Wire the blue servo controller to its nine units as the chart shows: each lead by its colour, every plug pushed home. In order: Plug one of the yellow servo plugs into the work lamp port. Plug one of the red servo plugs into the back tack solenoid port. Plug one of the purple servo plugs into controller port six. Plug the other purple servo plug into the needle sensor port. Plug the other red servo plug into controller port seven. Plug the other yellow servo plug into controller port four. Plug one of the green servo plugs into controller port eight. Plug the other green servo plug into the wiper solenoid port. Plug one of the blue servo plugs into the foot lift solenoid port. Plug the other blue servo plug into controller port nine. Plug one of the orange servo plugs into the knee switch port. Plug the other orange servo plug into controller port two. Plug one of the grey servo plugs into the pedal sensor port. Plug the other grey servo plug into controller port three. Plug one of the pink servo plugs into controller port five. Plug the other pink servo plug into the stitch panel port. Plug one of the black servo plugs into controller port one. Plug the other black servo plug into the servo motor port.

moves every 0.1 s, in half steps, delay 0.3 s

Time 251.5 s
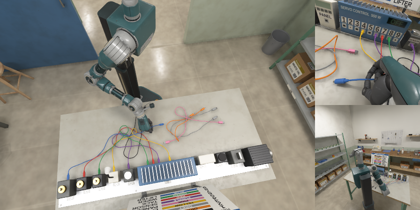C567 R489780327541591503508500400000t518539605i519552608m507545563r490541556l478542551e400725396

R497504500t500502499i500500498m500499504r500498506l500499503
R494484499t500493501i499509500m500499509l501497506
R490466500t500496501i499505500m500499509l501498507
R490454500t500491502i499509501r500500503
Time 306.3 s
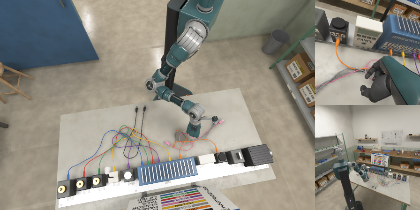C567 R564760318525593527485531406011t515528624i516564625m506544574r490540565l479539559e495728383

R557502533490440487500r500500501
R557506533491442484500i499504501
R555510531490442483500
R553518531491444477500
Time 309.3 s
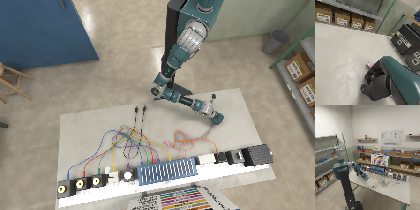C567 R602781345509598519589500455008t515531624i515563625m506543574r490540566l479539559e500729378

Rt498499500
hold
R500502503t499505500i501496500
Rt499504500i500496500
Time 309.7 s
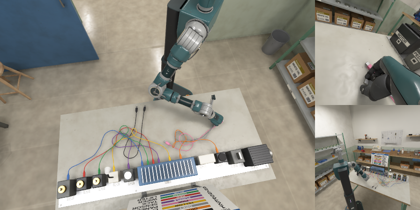C567 R601781344509598519589500455009t516530624i515563625m506543574r490540566l479539559e499728377

Rt499505500i500496500
Rt499505500i500496500
Rt499505500i500496500
R501502502t500506499i501496500
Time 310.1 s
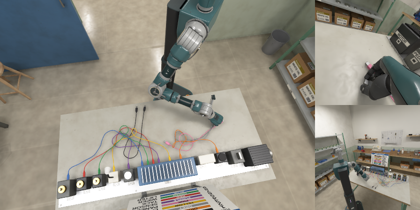C567 R601781344509598519589500455005t515532625i516560625m506543574r490540566l479539559e499728377

Rt500503499i500499500
Rt500510497i501492497m500500499r500500499
Rt501517494i503485494m500500497r500500497l500500498
R501502502t502522492i504481492l501500497
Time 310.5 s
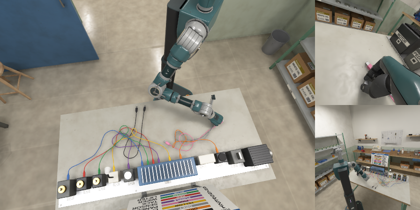C567 R601781344509598519589500455002t516534625i516558626m506543574r490540566l479539559e499728377

R498500504i503482492m500500497r500500497
R493498510m500500497r500500497l501501497
R485498516t502516494i499484493m500500497r500500497
R475498523t502511497i501490496m500500497r500500497l500500498
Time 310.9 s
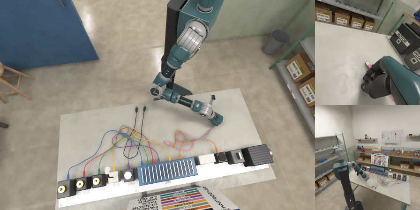C567 R601781344509598519589500455000t516536624i520556625m506543571r490540563l479539557e499728377

R473500525t502509497i501492497m500500497r500501497l500500498
R480498520m500500497l500500498
R488498511t501505499i501495499m500500499r500500499l500500499
R495500506t499500500i500499500m500500502r500499502l500500501
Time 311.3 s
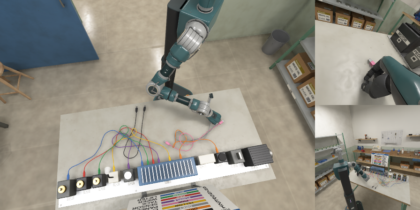C567 R597781347509598519589500455000t515535624i516557625m506544568r490540560l479540554e496727379

Rt500499500i500501500
Rt500499500
Rt501498500i500502500
Rt500497500i499502500
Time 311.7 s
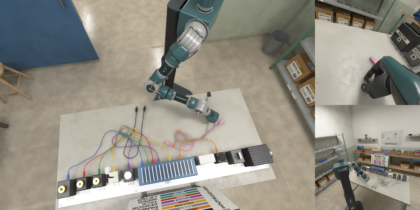C567 R595781349509598519589500455002t514534625i516558626m506544567r490540559l479540553e493726381

Rt500494500i499506500m500500502r500500502l500500502
Rl500500503
Rm500500502r500500502l500500503
Rm500500502r500500502
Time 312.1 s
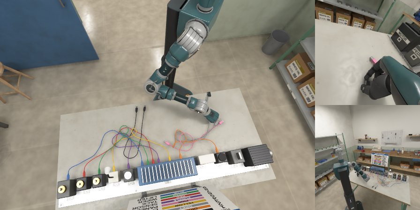C567 R595781349509598519589500455005t515532625i515560626m506544568r490540560l478540554e493726381

Rt501499500m500500502r500500502l500500502
Rm500500502r500500502
R499490498502500499500t501497500i500503500m500500502r500500502
R493474490506500495500t500498500r500501502l501499501
R482468476514500492500i500502500m500500502
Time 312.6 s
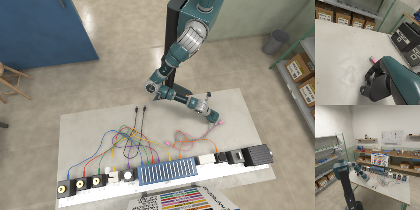C567 R595781349509598519589500455012t515528624i515565626m507544572r490540564l478540558e493726381

R471478461522500489500
R471492457523500488500
R477500465518500491500
R487502480511500494500
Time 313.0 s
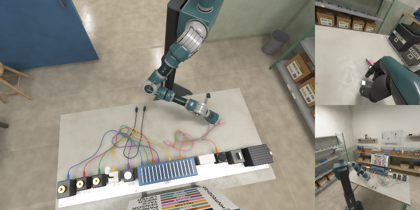C567 R592776346513596526589500455015t515526624i515568626m507544574r491540566l479539559e490723378

R495500494
hold
hold
hold
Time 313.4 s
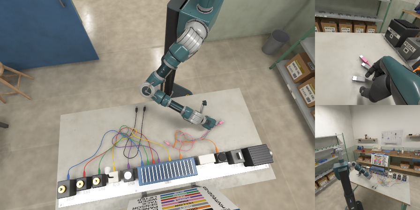C567 R588776340518591537589500455015t515526624i515568626m507544575r491540566l479539559e487717371

R510504503500486500500
R518508504500472500500
R521510502500466500500
R520512503498468501500
R511514504498480501500
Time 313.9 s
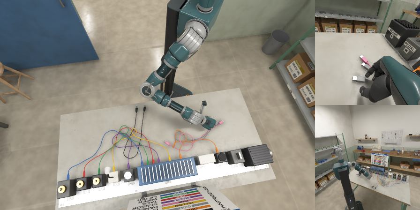C567 R589776340517591537591500458015t515526624i515568626m507544575r491540566l479539559e488717370

R504516505500492500500
R499514506
R500510503
R500508500
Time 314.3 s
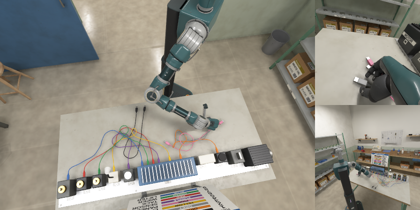C567 R592779340509591539598500478015t515526624i515568626m507544575r491540566l479539559e494717362

hold
hold
R500506503t498503500i500497500
Rt498506500i500495500
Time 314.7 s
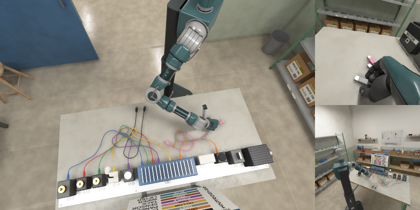C567 R592781340509591540598500479015t516525624i515568626m507544575r491540566l479539559e495718363

Ri500494500
Rt498507500i500494500
Rt498507499i500494500
Rt498508499i501494500
Rt498509499i501494500
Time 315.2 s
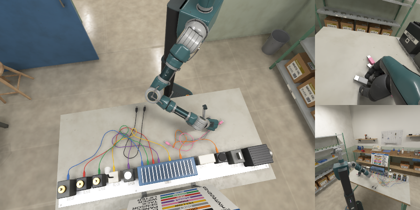C567 R592781340509591540598500479012t517526625i515563626m507544575r491540566l479539559e495718363

Ri501493500
Rt498510497i501492497m500500499r500500499
Rt499518494i502485494m500500497r500500497l500500498
Rt500524491i504481490
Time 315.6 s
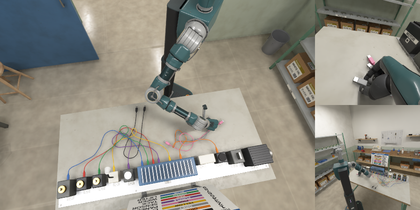C567 R592781340508591540598500479007t517529626i516557626m507544575r491540566l479539559e495718362

Ri503482492m500500497r500500497l501500497
Rt500524492i504480492m500500497r499500497
Ri504480492m500500497l501501497
Rm500500497r500500497
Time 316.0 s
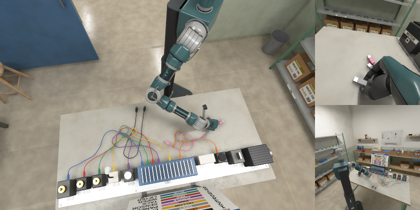C567 R592781340508591540598500479005t517530625i516555626m507544572r491540564l479539558e495718362

hold
R501498504m500500497r500501497l500500498
R501488504
R501468502m500500497r500501498l500500498
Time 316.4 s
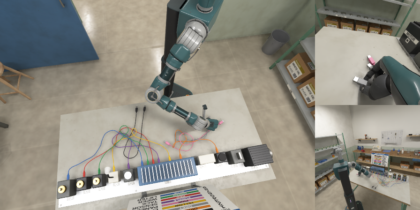C567 R592781340509591540598500479004t517530625i516555626m507544568r490540560l479540554e495718363

R505450496t500517495i503485494m500500497r500501498l500501499
R516436478500506500500t500512497i502490496l500501499
R530432460500516500500m500501498r499501499
R534442455500532500500r499501499l500501499
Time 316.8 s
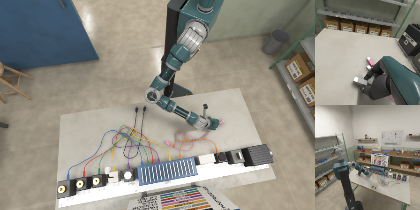C567 R592777340509591540598500479004t516531625i516556626m507544565r490541557l479540552e494717362

R527458463500546500500e502510509
R519470471500554500500t501513497i502487496e499522528
R515476479500556500500r500501500
R514484482500556500500t501514496i502485495
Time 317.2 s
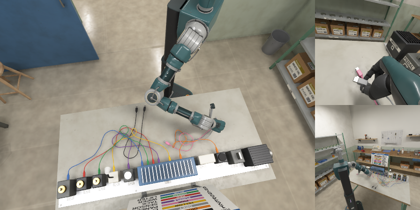C567 R598765332515591538593500463005t516531625i516557626m507545563r490542556l478541551e495714357

R512492483500556500500t501516495i502483494
R512496486500556500500t502518494i503481493
R510500487498556501500t502520493i504480491
R512502489498556501500t503522492i504478490
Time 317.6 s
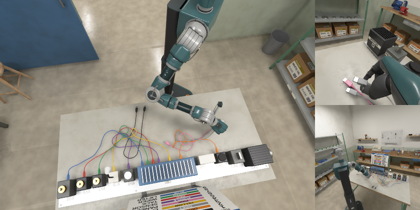C567 R602761327528591530571500430005t516531625i516557626m507545562r490543556l478542551e496720365

R511506492500556500500i502477490
R511510492500554500500i501478490
R510512493498554501500i504479491
R511514494500556503500e576532556
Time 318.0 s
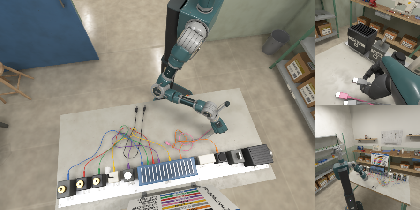C567 R604760323538591516538500408004t516532625i518557626m507545562r490543556l478542551e504731378

R512514496501556502500e563520531
R512514493501554502500e551510505
R511512492498554501500t502518494i504481492e546506488
R511510492498556501500t502516495i503483494e549502479
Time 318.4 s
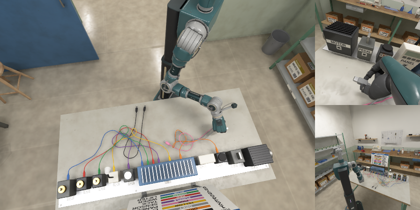C567 R606763320541591500499501400004t517532625i516557626m507545562r490543556l478542551e519740391

R512508493500556500500t501514496i501484494e551500472
R512506493500556500500t502516495i500481492e557496465
R514506492501556502500t503518494i503480492e559494461
R513504490501556502500t503521493i504478491e567492466
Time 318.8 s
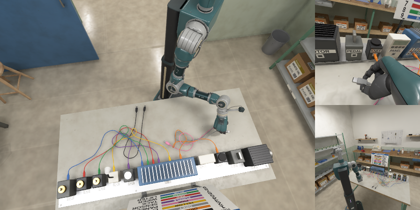C567 R609765317537591484460500408004t517532625i518557626m507545562r490543556l478542551e529741390

R513502490500556500500i503477490e577492483
R513500490500554500500t502518494i502480492
R514500492500554500500t503520493i504479491
R514502492501552502500t502515496i503484494
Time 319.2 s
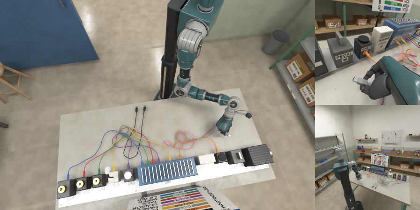C567 R611767315528592471427500431004t517532625i516557626m507545562r490543556l478542551e541740383

R513504490501546502500t502512496i503486495
R511506484500538500500t501510497i502488496
R508510481500532500500
R506516481500520500500
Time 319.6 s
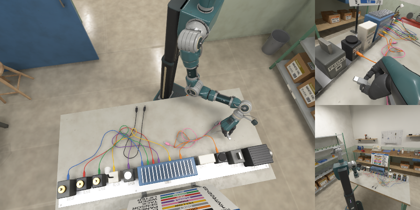C567 R614767312515592463407500463005t517531625i516557626m507545562r490543556l478542551e559737383

R504518482t502511497
R502510489
hold
hold
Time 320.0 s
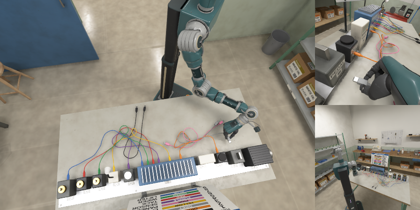C567 R615770308507592461402500481005t517531625i516557626m507545562r490543556l478542551e570733381

hold
R501500494
R502500483500502500500
R504500475499504498500
R504498472499506498500
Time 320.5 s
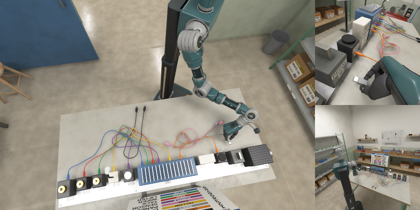C567 R615771306507592461402500481005t517531625i516557626m507545562r490543556l478542551e571732380

R506498471
R506498471500502500500
R502498479
R502496489
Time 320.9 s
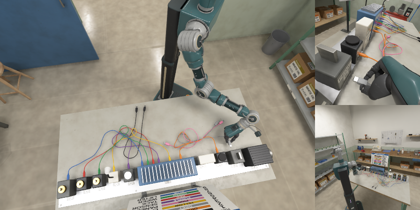C567 R616772301507592460401500483005t517531625i516557626m507545562r490543556l478542551e573730376

R501498494
R502498496
R502498496
R502498496
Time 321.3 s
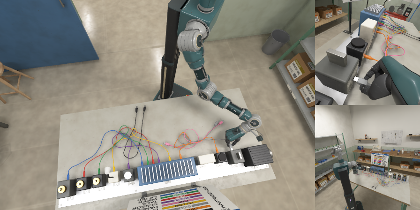C567 R617771296506592460401500484005t517531625i516557626m507545562r490543556l478542551e575727373

Rt502513497i502486495
Rt503515496i503484494
Rt503517495i503482493
Rt503518494i504480492
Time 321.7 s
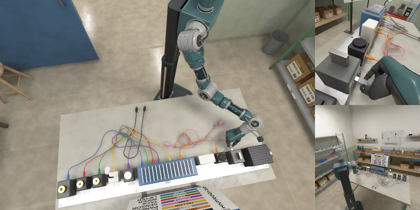C567 R617771295506592460401500484005t517531625i516557626m507545562r490543556l478542551e576727372

Rt503520493i504478490
Rt504528489i504469484m500500501
Rt505537482i503460475
Rt506538481i506461475
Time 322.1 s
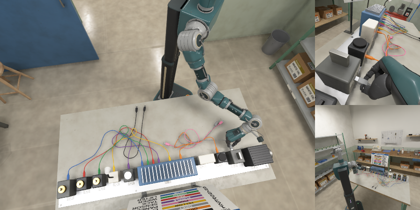C567 R617772295506592461401500484004t517532625i518557626m507545562r490543556l478542551e576726372

R501498502500502500500t507538481i508461476
R500498500500504500500m500500499
R500498500500506500500t507534484i507465480
R499498498500508500500t508538482i509462477
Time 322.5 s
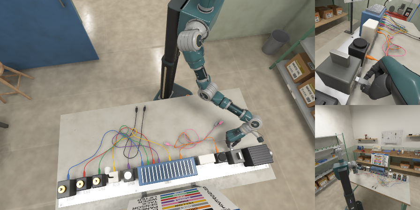C567 R618772295506592460401500484003t516533624i517557626m507545563r490543556l478542551e576726372

R500498497499510498500
R501498494499512498500
R501498492500516500500
R503498488500520500500
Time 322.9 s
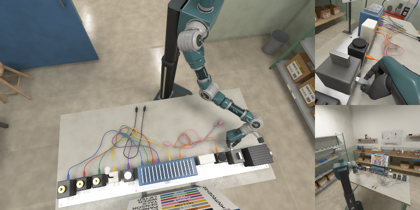C567 R618771295505592460401500488003t515533625i516557626m507545563r490543556l478542551e578725371

R502498489500522500500
R500498487497518500500t511538481
R500498483497510500500
R500498480
